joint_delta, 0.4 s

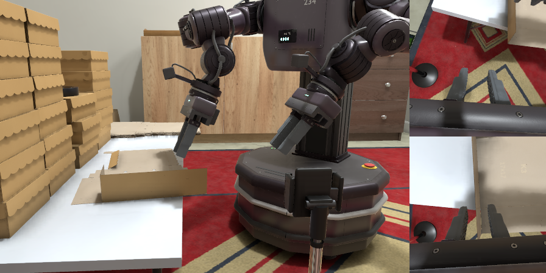R joints 78 1 -83 54 -83 -37 -4, 619 -20 428, 35 -20 -91, -58 -82 -4, 30. L joints 36 60 -43 113 -56 -20 -97, 525 173 454, 47 -40 -79, -59 -80 6, 30. Torso joints 264. Camera 1114 491 616, -73 -65 -22, -66 75 0

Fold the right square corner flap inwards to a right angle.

R561401338428499667561500 L493522509512500516504500 T498
